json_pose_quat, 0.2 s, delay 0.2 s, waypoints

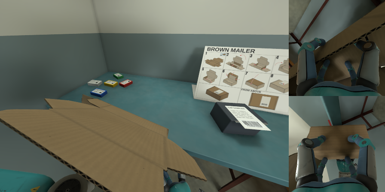R 287 44 796, 74 65 -15, -65 65 -40, 72, tips 0 -44 124, 44 0 123, 0 41 122, -48 0 123. L 333 189 760, 93 2 -38, -3 100 -1, 78, tips 0 54 123, 45 0 123, 0 -37 122, -41 0 120. Base. Head 21 35. Camera 154 30 1117, 77 29 -56, 35 -94 0
{"right": {"position": [0.287, 0.044, 0.796], "rotation": [0.644, -0.410, 0.639, 0.098], "gripper": 0.072, "thumb": [0.000, -0.044, 0.124], "index": [0.044, 0.000, 0.123], "middle": [0.000, 0.041, 0.122], "ring": [-0.048, 0.000, 0.123]}, "left": {"position": [0.333, 0.189, 0.760], "rotation": [0.559, -0.015, 0.829, 0.002], "gripper": 0.078, "thumb": [0.000, 0.054, 0.123], "index": [0.045, 0.000, 0.123], "middle": [0.000, -0.037, 0.122], "ring": [-0.041, 0.000, 0.120]}, "base": [0.000, 0.000, 0.000], "head": [0.361, 0.603]}

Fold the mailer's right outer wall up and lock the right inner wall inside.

{"right": {"position": [0.299, 0.050, 0.786], "rotation": [0.631, -0.382, 0.673, 0.046], "gripper": 0.076, "thumb": [0.000, -0.043, 0.123], "index": [0.043, 0.000, 0.123], "middle": [0.000, 0.046, 0.123], "ring": [-0.043, 0.000, 0.123]}, "left": {"position": [0.350, 0.192, 0.760], "rotation": [0.552, -0.021, 0.834, 0.004], "gripper": 0.077, "thumb": [0.000, 0.053, 0.124], "index": [0.039, 0.000, 0.123], "middle": [0.000, -0.038, 0.123], "ring": [-0.044, 0.000, 0.123]}, "head": [0.360, 0.604]}
